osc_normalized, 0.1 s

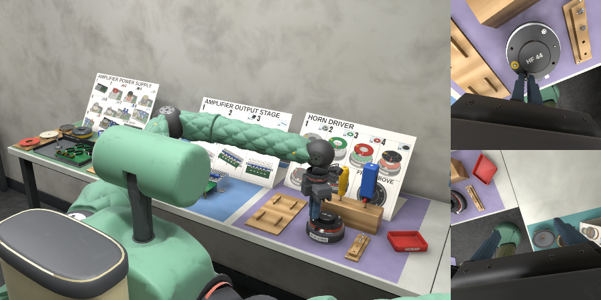R 644 -512 336, 0 0 -100, 0 -100 0, 110. L 706 -89 83, 0 0 -100, -62 -78 0, 8. Camera -435 -538 828, 75 52 -40, 57 -82 0

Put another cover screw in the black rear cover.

[0.000, 0.000, 0.000, 0.000, 0.000, 0.000, -1.00, -0.001, -0.001, -0.007, 0.000, 0.000, 0.000, 0.90]
